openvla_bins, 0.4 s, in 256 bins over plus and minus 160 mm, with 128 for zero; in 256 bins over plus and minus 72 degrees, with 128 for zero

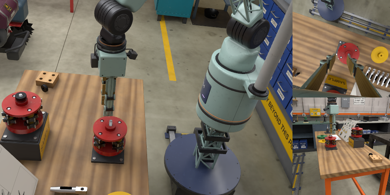R -139 25 1106, -13 76 63, 22 65 -73, 50. Camera 924, 13 -77 -63

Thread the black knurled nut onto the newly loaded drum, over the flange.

126 127 129 126 137 135 73
